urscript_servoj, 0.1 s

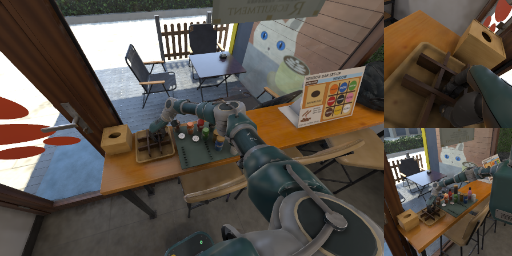R joints 69 23 -95 45 128 -57 -74, 619 -64 963, -13 5 -99, 18 98 3, 5, tips 14 37 124, 24 57 125, 6 57 125, -10 43 56, -22 42 51. Torso joints 898. Base. Head -25 50. Camera 125 -36 1614, 58 -27 -77, -42 -91 0
servoj([1.2014, 0.3970, -1.6574, 0.7826, 2.2403, -0.9901, -1.2972])
rq_move(241)
set_thumb([0.014, 0.037, 0.124])
set_index([0.024, 0.057, 0.125])
set_middle([0.006, 0.057, 0.125])
set_ring([-0.010, 0.043, 0.056])
set_little([-0.022, 0.042, 0.051])
set_torso([0.898])
set_base([0.000, 0.000, 0.0000])
set_head([-0.4326, 0.8710])

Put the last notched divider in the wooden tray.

servoj([1.2195, 0.4216, -1.6591, 0.8312, 2.2305, -0.9823, -1.2588])
rq_move(233)
set_thumb([0.014, 0.035, 0.124])
set_index([0.024, 0.059, 0.125])
set_middle([0.006, 0.059, 0.125])
set_ring([-0.011, 0.043, 0.055])
set_base([0.000, 0.000, -0.0003])
